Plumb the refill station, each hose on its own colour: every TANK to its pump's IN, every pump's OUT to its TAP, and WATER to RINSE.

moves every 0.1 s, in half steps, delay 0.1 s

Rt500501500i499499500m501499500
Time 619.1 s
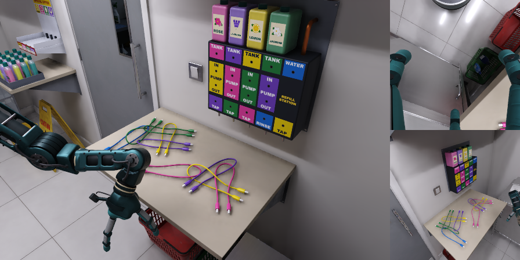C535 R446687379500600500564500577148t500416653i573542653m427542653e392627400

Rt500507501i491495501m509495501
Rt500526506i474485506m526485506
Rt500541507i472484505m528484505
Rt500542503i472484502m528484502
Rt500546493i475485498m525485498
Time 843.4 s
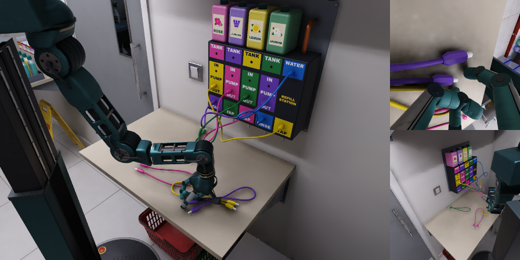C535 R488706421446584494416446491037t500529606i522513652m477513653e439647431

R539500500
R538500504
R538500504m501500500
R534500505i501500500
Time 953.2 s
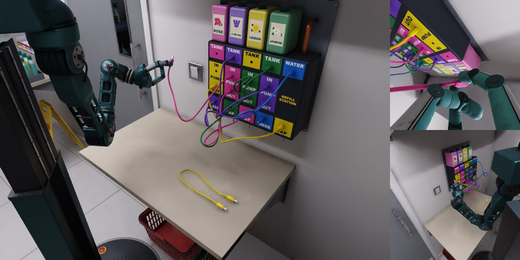C535 R475603510594472520466415541023t500529606i513508650m487507650e408650462

R576464489420516504500
R582472478422518512500
R587478463424520519500
R587482455430522524500
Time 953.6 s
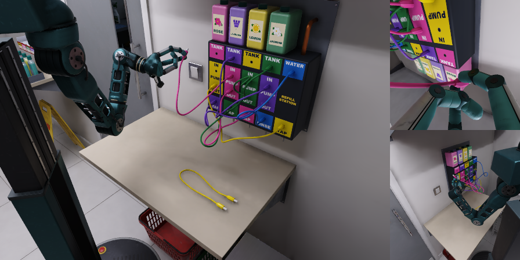C535 R491596507597488521476450583023t500529606i513508650m487507650e418645473

R579488453440522524500
R568492459452518523500
R550496476470512516500
R533496491484506509500
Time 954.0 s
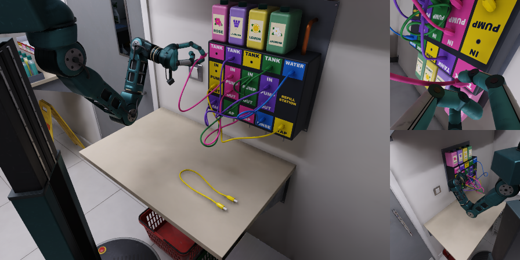C535 R507594498599511508494484599023t500529606i513508650m487507650e429638478

R514498501
R504500501
hold
hold
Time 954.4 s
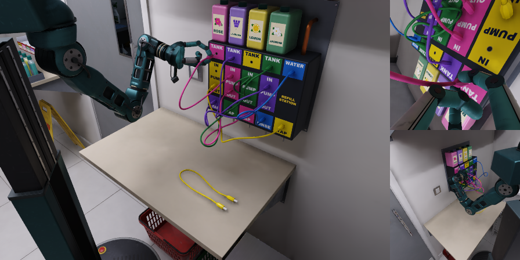C535 R510594498599513506496488599023t500529606i513508650m487507650e431638479

hold
hold
hold
hold
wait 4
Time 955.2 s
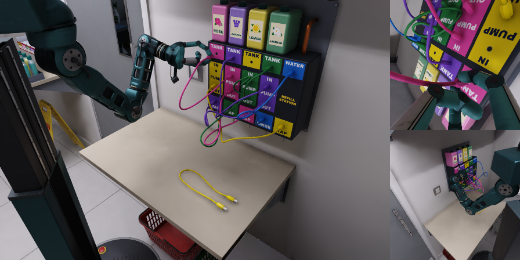C535 R510594498599513506496488599023t500529606i513508650m487507650e431638479

hold
hold
hold
hold
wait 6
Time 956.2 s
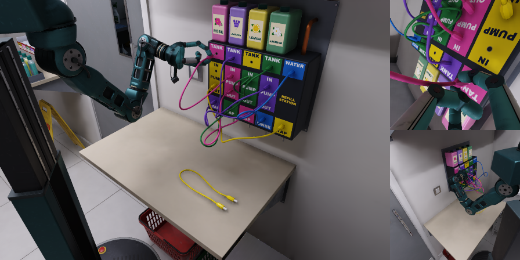C535 R510594498599513506496488599023t500529606i513508650m487507650e431638479

hold
hold
hold
hold
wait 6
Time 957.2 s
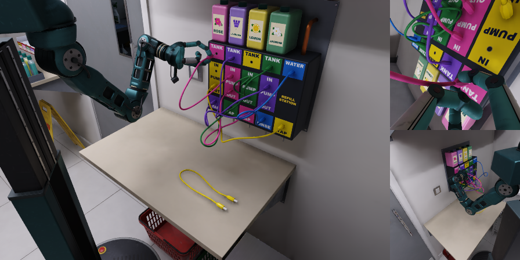C535 R510594498599513506496488599023t500529606i513508650m487507650e431638479

hold
hold
hold
hold
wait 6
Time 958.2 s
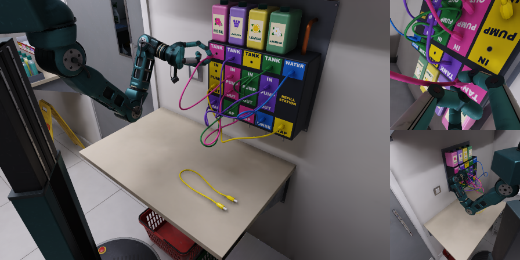C535 R510594498599513506496488599023t500529606i513508650m487507650e431638479

hold
hold
hold
hold
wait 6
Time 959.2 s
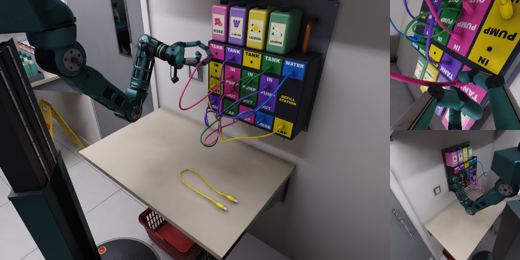C535 R510594498599513506496488599023t500529606i513508650m487507650e431638479

hold
hold
hold
hold
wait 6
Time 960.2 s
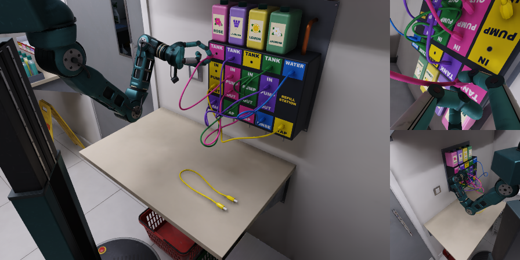C535 R510594498599513506496488599023t500529606i513508650m487507650e431638479

hold
hold
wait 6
R505498507497504504500
R509498514495504505500
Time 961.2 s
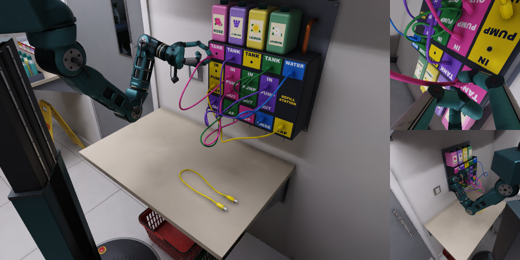C535 R510594498599514505497489599023t500529606i513508650m487507650e431637479

R512498519
R511502517498500502500
R510500512
R509500508
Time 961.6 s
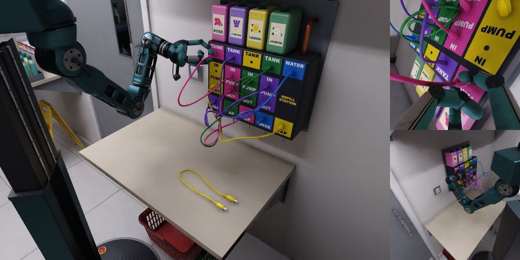C535 R512594501599515503498491600023t500529606i513508650m487507649e433635482

R509502508
R508502510
hold
hold
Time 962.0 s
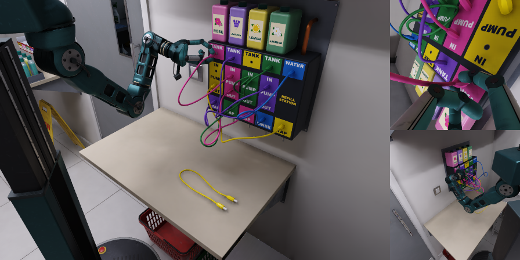C535 R513594501599515503498491600023t500529606i513508650m487507649e433634482

hold
hold
hold
R514506519498498502500
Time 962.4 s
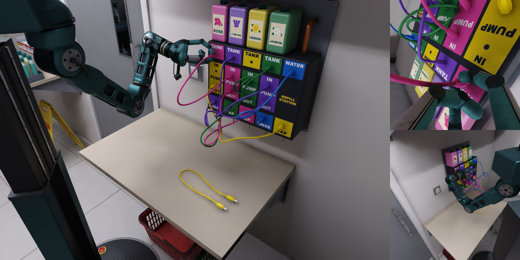C535 R513594501599515503498491600023t500529606i513508650m487507649e433634482

R523508527495496503500
R522508529495494503500
R521506527
R521508527
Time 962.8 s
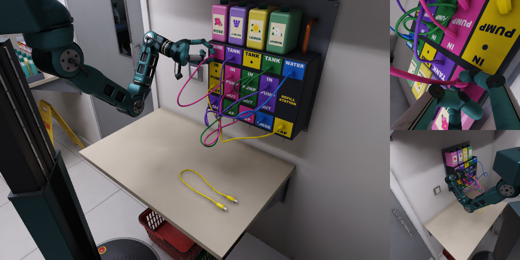C535 R514594503599516504497492600022t500529606i514508650m489506648e434633483

hold
hold
hold
R524504532492494507500
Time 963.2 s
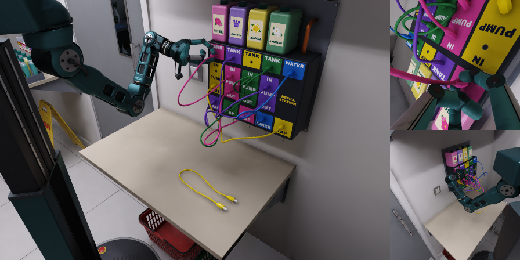C535 R514594503599516504497492600022t500529606i514508649m489506647e434633483

R529502535487490512500
R529502537487490512500
R524504530490494508500
hold
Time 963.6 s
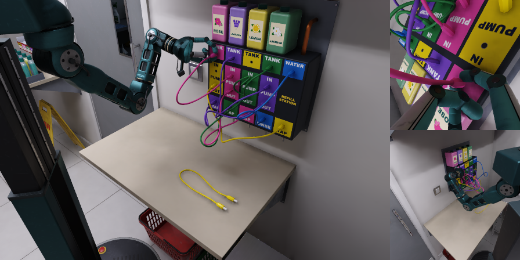C535 R516593505597522507493498600022t500529606i515509650m490506646e436631484

hold
R513506523498496502500
hold
hold
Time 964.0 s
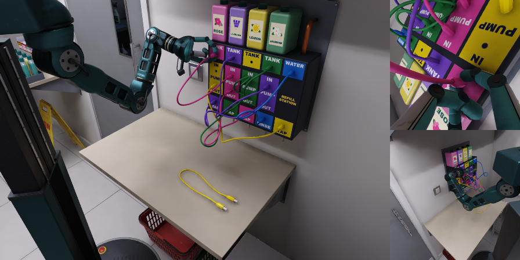C535 R516593505597524508492500600022t500529606i516509650m491505646e436631484

R502508511505504495500
R494508501512508490500
R487506493515510489500
R482504488512508490500
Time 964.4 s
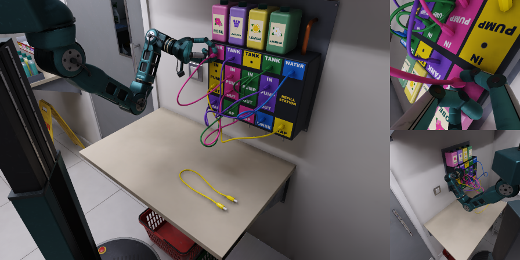C535 R516594505598518505496494600023t500529606i515509650m489506648e435633483

R484502487
hold
R488500489500502500500
hold
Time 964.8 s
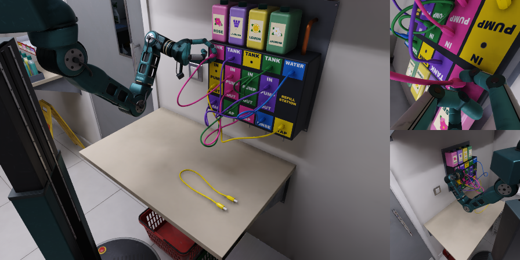C535 R515594504599515504497491600023t500529606i515508651m489507649e434633483

Rm520488485
hold
hold
R493496492497498504500
